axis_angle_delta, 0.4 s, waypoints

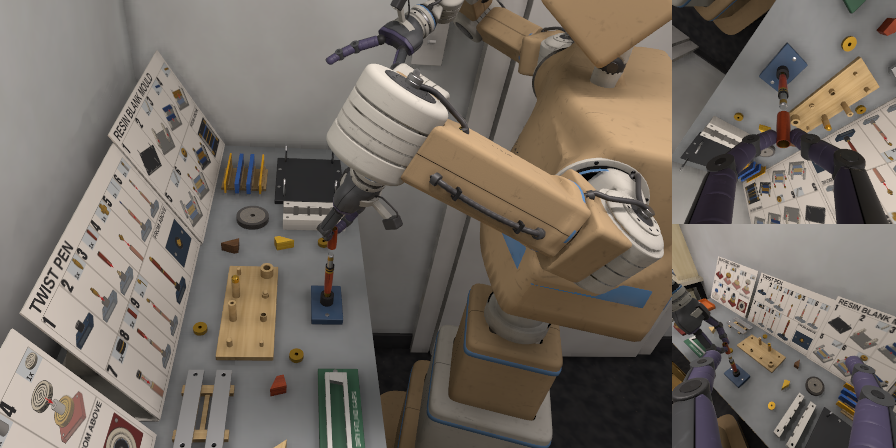R 401 -139 382, 55 70 -45, 80 -60 4, 126, tips 0 -74 146, 0 74 147. L 371 100 196, 33 -17 -93, 46 89 0, 10, tips 0 13 146, 0 -14 147. Base. Camera 231 809 784, 15 -77 -62, -97 -25 7

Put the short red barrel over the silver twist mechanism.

right position: 0.0 0.0 0.0; rotation: -0.80 0.60 -0.03 0.1
left position: 0.0 0.0 -0.6; rotation: -0.76 0.53 -0.38 0.1; gripper: 0.0; thumb: 0.0 -0.5 -0.2; index: 0.0 0.7 -0.3
base: 0.0 0.0 0.0
